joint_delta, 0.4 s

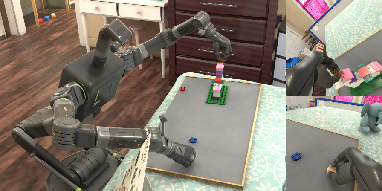R joints 129 48 -113 93 111 -32 28, 658 -138 30, -14 48 -86, 96 28 1, 6, tips 16 31 124, 16 60 125, 6 45 63, -10 42 56, -22 41 51. L joints 123 81 -66 101 75 -88 31, 555 478 195, 5 1 -100, -96 -26 -6, 6, tips 15 -36 124, 24 -55 126, 6 -58 125, -10 -43 56, -22 -42 51. Torso joints 49. Base. Camera 1181 -1218 1000, -48 73 -49, 85 52 -5

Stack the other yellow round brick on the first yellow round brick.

R499499498500499500500494t500512497i501490497m500500500r500500500l501499501 L499506502502503501497494t502481493i498510496m500510495r500501500l501501501 B500500500
